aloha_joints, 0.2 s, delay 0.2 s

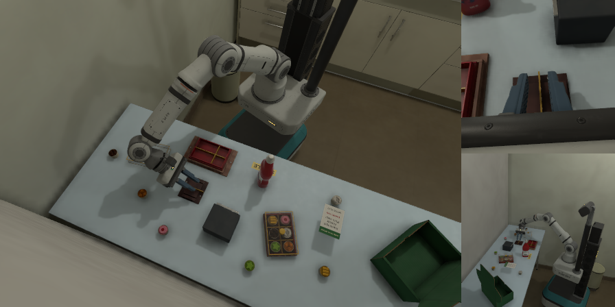R joints 6 48 74 -136 -86 -129, 660 96 756, -24 72 -65, 95 31 -1, 24. Torso joints 256. Base. Camera 841 390 1618, -37 -28 -88, -65 76 3
[0.099, 0.842, 1.285, -2.372, -1.495, -2.244, 0.22, 0.256, 0.000, 0.000, 0.000]

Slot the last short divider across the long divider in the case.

[0.084, 0.871, 1.321, -2.360, -1.441, -2.280, 0.22, 0.256, 0.000, 0.000, 0.000]
